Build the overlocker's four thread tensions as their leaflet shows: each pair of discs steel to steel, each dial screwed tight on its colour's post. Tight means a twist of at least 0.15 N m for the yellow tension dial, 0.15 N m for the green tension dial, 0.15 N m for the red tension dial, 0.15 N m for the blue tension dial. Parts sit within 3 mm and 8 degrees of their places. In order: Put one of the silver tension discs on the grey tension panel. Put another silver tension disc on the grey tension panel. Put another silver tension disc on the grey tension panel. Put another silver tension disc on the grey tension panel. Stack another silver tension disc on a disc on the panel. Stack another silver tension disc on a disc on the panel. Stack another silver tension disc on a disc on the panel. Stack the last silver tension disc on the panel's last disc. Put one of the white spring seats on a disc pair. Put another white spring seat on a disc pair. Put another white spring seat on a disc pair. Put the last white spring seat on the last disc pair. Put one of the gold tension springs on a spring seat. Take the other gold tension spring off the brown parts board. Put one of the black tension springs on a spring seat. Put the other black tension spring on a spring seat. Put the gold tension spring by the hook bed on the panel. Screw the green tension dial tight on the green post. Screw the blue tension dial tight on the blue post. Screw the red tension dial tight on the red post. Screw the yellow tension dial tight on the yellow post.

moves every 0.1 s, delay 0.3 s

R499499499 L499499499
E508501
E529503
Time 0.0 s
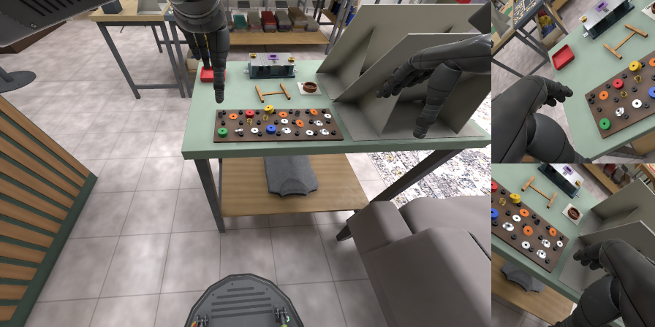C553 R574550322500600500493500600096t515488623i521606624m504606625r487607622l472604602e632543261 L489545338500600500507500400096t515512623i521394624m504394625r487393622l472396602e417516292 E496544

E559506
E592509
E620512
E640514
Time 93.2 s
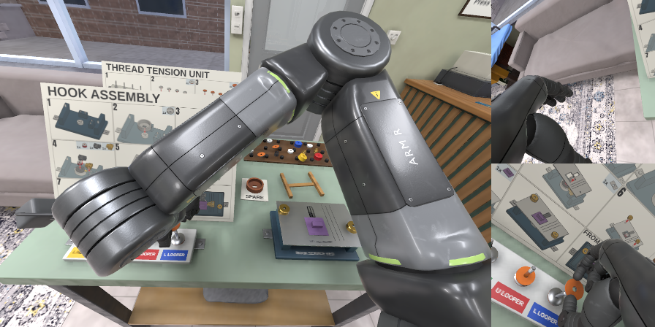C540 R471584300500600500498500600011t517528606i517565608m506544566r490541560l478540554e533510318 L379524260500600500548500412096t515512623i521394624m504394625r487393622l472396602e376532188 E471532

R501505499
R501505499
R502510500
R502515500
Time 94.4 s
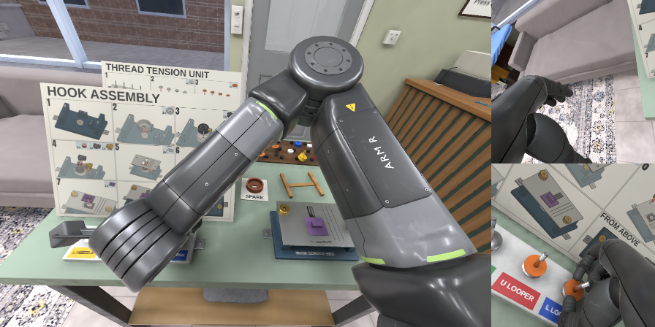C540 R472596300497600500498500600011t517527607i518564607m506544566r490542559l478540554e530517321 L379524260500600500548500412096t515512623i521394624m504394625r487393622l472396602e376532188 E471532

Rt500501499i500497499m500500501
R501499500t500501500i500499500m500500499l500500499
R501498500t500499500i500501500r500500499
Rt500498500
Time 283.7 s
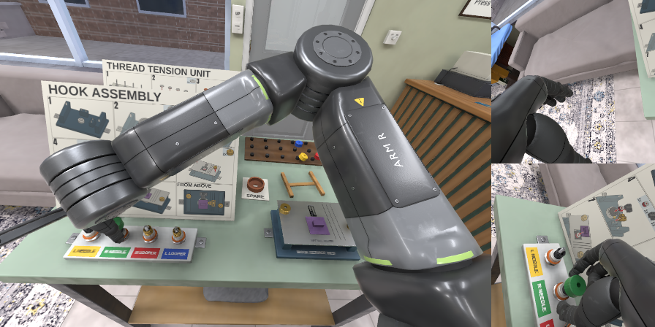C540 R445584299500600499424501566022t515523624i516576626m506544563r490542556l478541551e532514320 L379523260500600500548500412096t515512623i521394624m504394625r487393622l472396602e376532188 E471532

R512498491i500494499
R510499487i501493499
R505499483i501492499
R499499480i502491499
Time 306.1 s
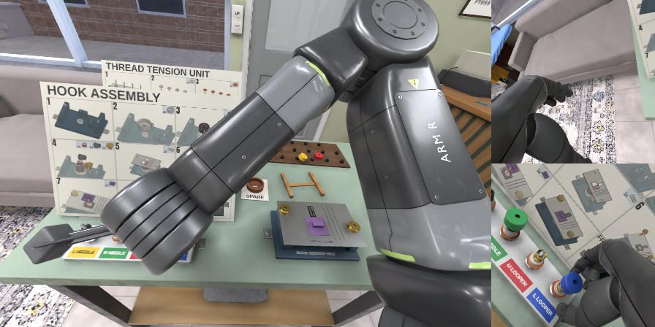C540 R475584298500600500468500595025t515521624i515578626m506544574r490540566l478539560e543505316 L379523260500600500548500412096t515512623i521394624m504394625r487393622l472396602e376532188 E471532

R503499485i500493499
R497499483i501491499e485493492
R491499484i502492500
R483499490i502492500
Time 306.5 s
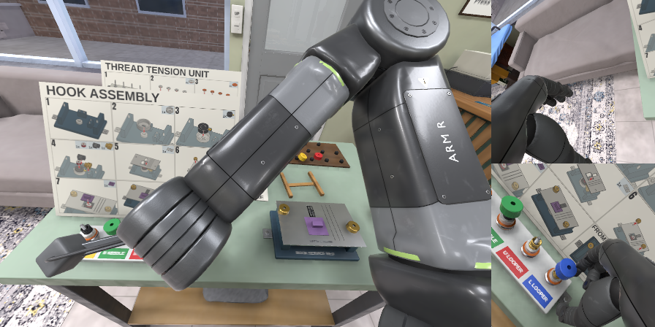C540 R478584294500600500469500595025t515521624i513579626m506544574r490540566l478539560e542503315 L379523260500600500548500412096t515512623i521394624m504394625r487393622l472396602e376532188 E471532

R480500500i501497500
R484501508
R491501514i500503500
R498501516i500506501
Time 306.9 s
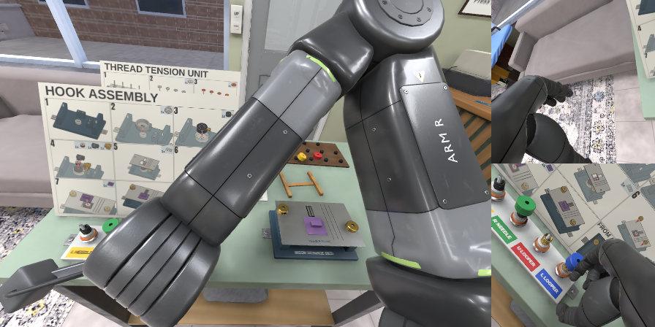C540 R474584290500600500469500595020t515521624i515568625m506543574r490540566l478539560e535502313 L379523260500600500548500412096t515512623i521394624m504394625r487393622l472396602e375532188 E471532

R503500516i499509501
R508500514i498510501
R513500512i498511501
R518501507i497506501
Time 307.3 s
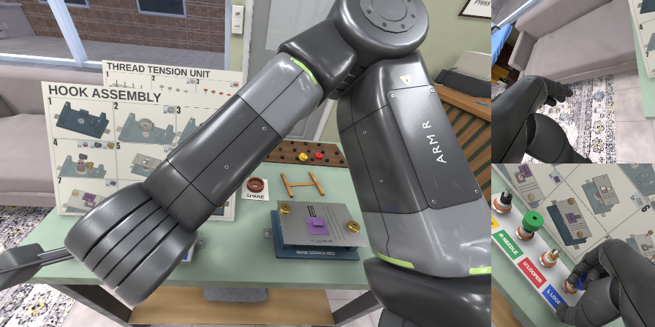C540 R470584294500600500468500595018t515521624i517565624m506544574r490540566l478539560e537504315 L379523260500600500548500412096t515512623i521394624m504394625r487393622l472396602e376532188 E471532

R518500501i498501500
R513499495i498498500
R510499490i499497500
R506499487i500496500e496493495
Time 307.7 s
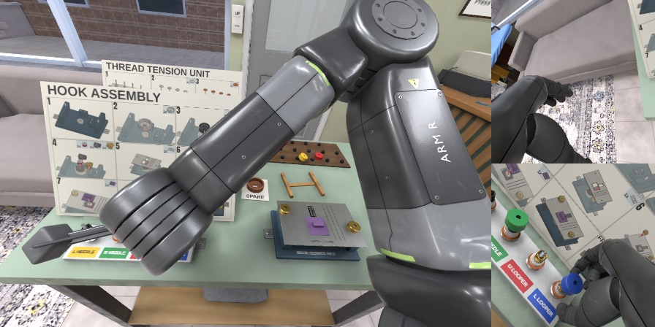C540 R475585298500600500468500595025t515521624i515578626m506544574r490540566l478539560e543505316 L379523260500600500548500412096t515512623i521394624m504394625r487393622l472396602e376532188 E471532

R503499485i501494500e491493493
R497499484i502491499e485494493
R490499484i503489499
R482499489i503488499
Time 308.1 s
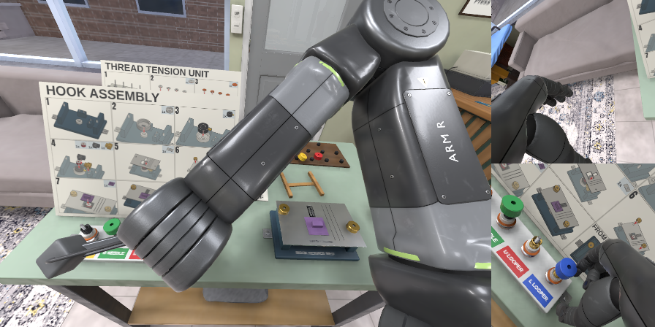C540 R478584295500600500468500595026t515521624i513580626m506544574r490540566l478539560e543503316 L379523260500600500548500412096t515512623i521394624m504394625r487393622l472396602e376532188 E471532

R477500498
R483501508
R490501514i500503501
R498500516i500505501
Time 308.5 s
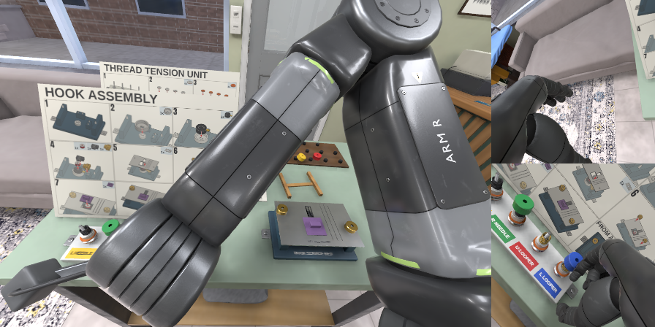C540 R474584290500600500469500595019t515521624i515567624m506543574r490540566l478539560e534502313 L379524260500600500548500412096t515512623i521394624m504394625r487393622l472396602e375532188 E471532

R503500516i499508501
R508500514i498508501
R512500511i498509501
R511500506i498504500
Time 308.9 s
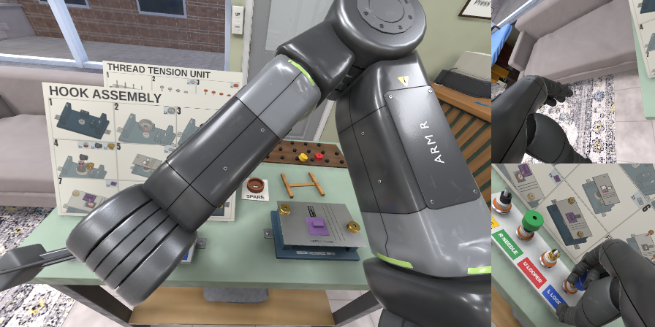C540 R470585294500600500468500595018t515521624i518565625m506544574r490540566l478539560e537504315 L379524260500600500548500412096t515512623i521394624m504394625r487393622l472396602e376532188 E471532

Ri498500500
hold
Ri499497499
Ri499496499
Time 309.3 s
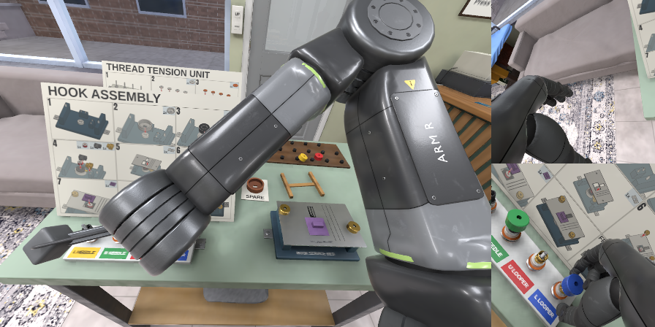C540 R473585298500600500468500595024t515521624i516576626m506544574r490540566l478539560e541505316 L379524260500600500548500412096t515512623i521394624m504394625r487393622l472396602e376532188 E471532

Ri500495499
R505499500
R511499499i501495500
R514499496i501494500
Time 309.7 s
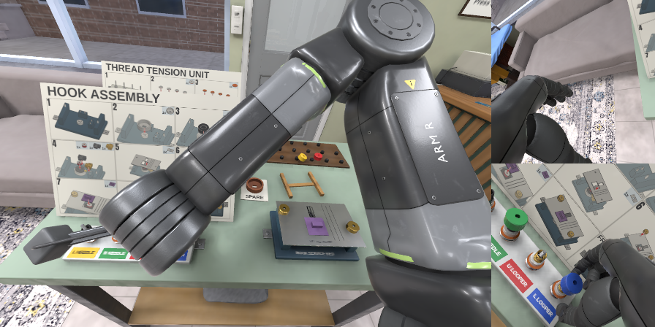C540 R473585298501600500468500595024t515521624i514576625m506544574r490540566l478539560e540505316 L379524260500600500548500412096t515512623i521394624m504394625r487393622l472396602e376532188 E471532

R514499492
R510499488i501492499
R506499485i501491499e494493494
R500499483i502490499
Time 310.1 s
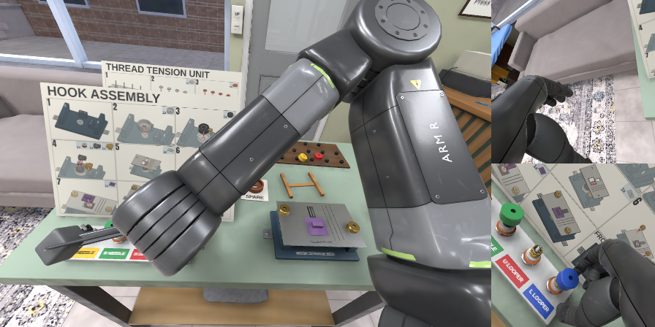C540 R476585298500600500468500595024t515521624i514577626m506544574r490540566l478539560e543505317 L379524260500600500548500412096t515512623i521394624m504394625r487393622l472396602e376532188 E471532

R493499483
R486499487
R482501496
R484501505i501502500
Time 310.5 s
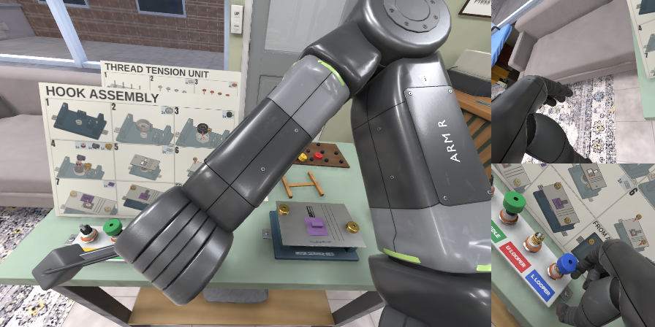C540 R478585293501600500469500595022t515521624i514573625m506543574r490540566l478539560e540503314 L379523260500600500548500412096t515512623i521394624m504394625r487393622l472396602e375532187 E471532

R489501511i500505501
R495500514i499507501
R500500516i499509501
R505500515i498510501
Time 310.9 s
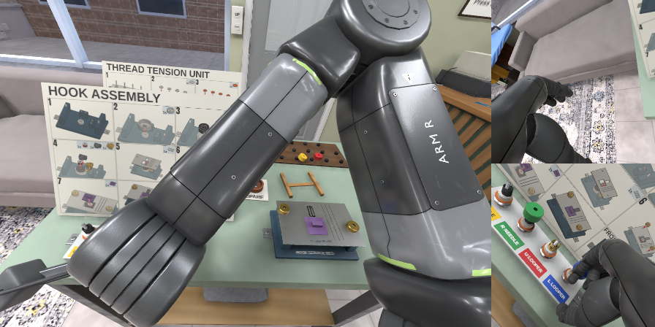C540 R472585291500600500468500595018t515521624i517564624m506543574r490540566l478539560e535503314 L379524260500600500548500412096t515512623i521394624m504394625r487393622l472396602e376532188 E471532

R511500514i497511501
R516500510i497509501
R518500503i497503500
R515499497i499500500
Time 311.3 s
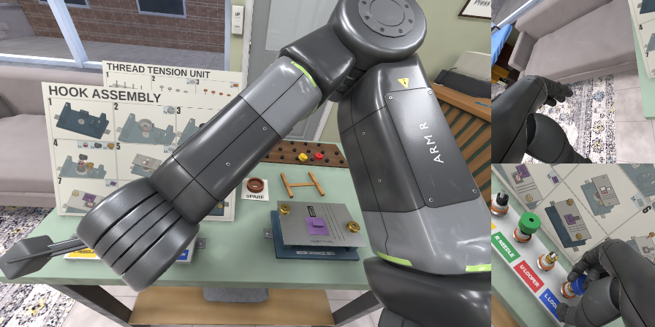C540 R470585296500600500467500594020t515521624i517569625m506544574r490540566l478539560e537505316 L379524260500600500548500412096t515512623i521394624m504394625r487393622l472396602e376532188 E471532

R512499492i499498500e504495497
R508499489i501496500e499494495
R505499486i501494500e493494494
R500499484i502492500
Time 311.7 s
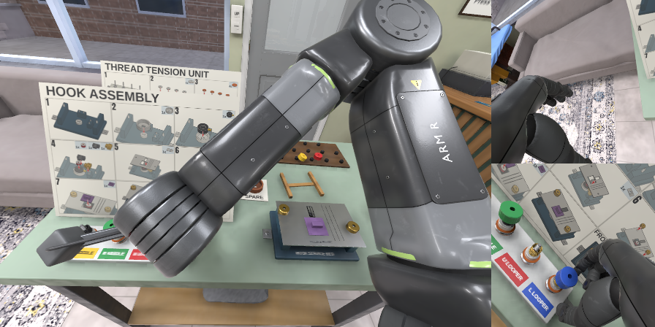C540 R476585297500600500468500595025t515521624i514578625m506544574r490540566l478539560e542505317 L379523260500600500548500412096t515512623i521394624m504394625r487393622l472396602e375532188 E471532

R494499483i503490499
R486499486i503489499
R478499492i503492499
R479501502i502499500
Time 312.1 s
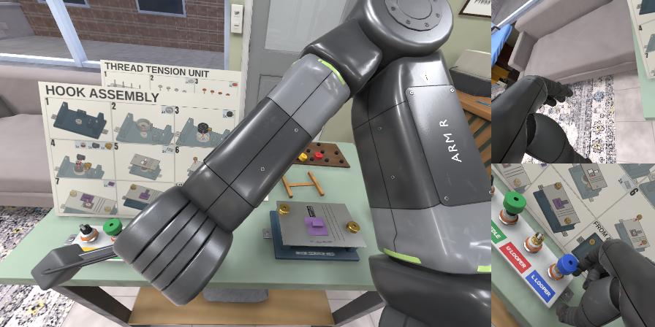C540 R478585292501600500469500595025t515521624i513578626m506543574r490540566l478539560e538502313 L379523260500600500548500412096t515512623i521394624m504394625r487393622l472396602e375532187 E471532

R483501510i501502501
R491500515i499504501
R499499518i499505501
R505499518i499504500
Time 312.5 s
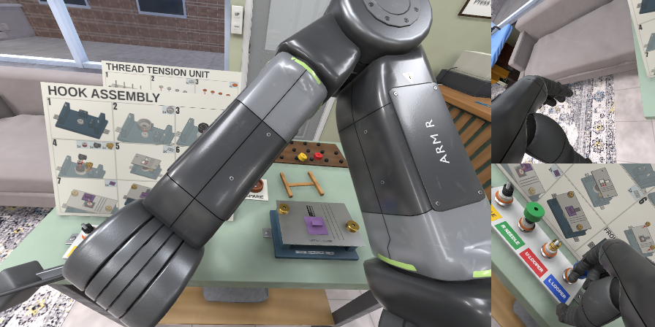C540 R471585291501600500468500595019t515521624i517567624m506544574r490540566l478539560e533503313 L379524260500600500548500412096t515512623i521394624m504394625r487393622l472396602e376532188 E471532

R511499515i499502500
R511498510
R505496506
R501496503
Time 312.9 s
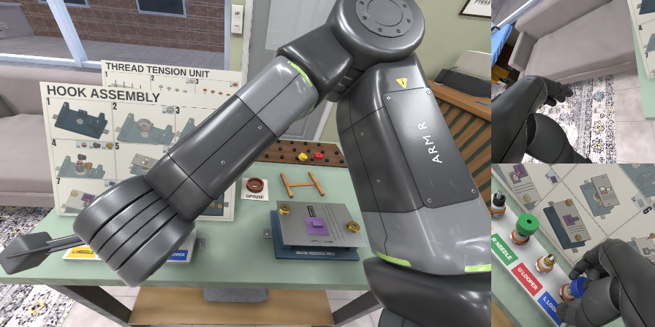C540 R470585298501600500468500595022t515521624i516572625m506544574r490540566l478539560e539505316 L379523260500600500548500412096t515512623i521394624m504394625r487393622l472396602e376532188 E471532

hold
hold
hold
Rt500503500i500497500
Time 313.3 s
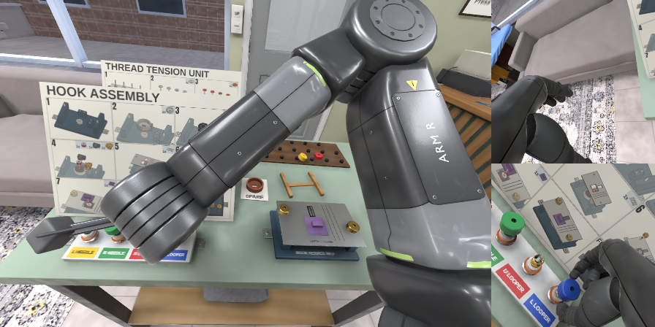C540 R472584300500600500468500595022t515521624i515573625m506544574r490540566l478539560e541505317 L379523260500600500548500412096t515512623i521394624m504394625r487393622l472396602e376532188 E471532

Rt500505500i500495500
Ri500495500
Rt500504500i500495500
Rt500504500i500495500
Rt500501500i500494500
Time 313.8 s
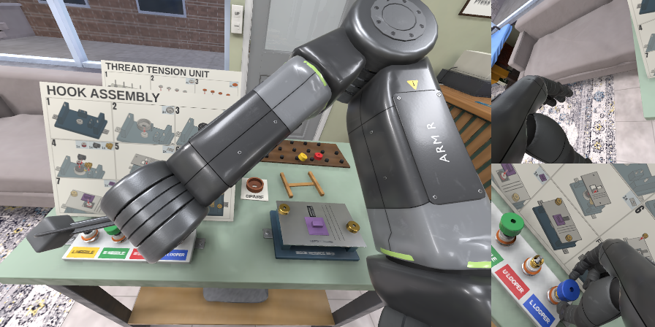C540 R472584300500600500468500595017t515524624i515570626m506544574r490540566l478539560e541505317 L379523260500600500548500412096t515512623i521394624m504394625r487393622l472396602e376532188 E471532

Rt500508498i501490497m500500499r500500499l500500499
Rt502519494i503480493m500500497r500500497l501500497
R501499499500503500500t503528490i505473489
R501499499500520500500m500500497r500500497l501501497e480492490
R500499499500539500500t503527490i503473489m500500497r500500497l501501497
R499499499500548500500m500500497r500500497
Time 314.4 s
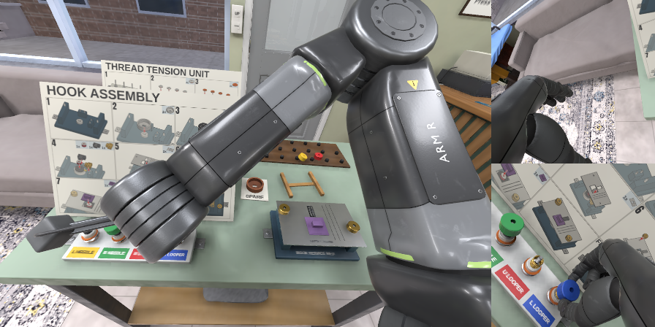C540 R472584300500600500469500595012t515527624i516565625m506544573r490540564l479539558e541505316 L379523260500600500548500412096t515512623i521394624m504394625r487393622l472396602e376532188 E471532

R499498500500550500500t510527490i492475489m500500497r500500497l500500498e464499485
R499497500501550500500t516525491i488478489m500500497r500500497l500500498
R500497501501550500500t520525491i489477489m500500497l500500498
R502498500500551500500t521526490i492475487m500500497r500501498l500501498
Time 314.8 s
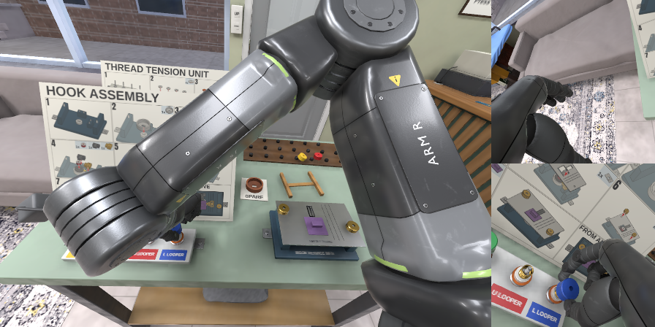C540 R472585300501600499514501599004t506532622i532558624m506544569r490540561l479540555e529503312 L379523260500600500548500412096t515512623i521394624m504394625r487393622l472396602e375532188 E471532

R503499499500550500500t519527489i498474488m500500497r500501498e484507496
R502499499500549500500t513525490i500476490l500501499
R500499500500549500500t509528489i502474489m500501498r499501499l500501499
R500499499500550500500t504527490i504475490e498507504
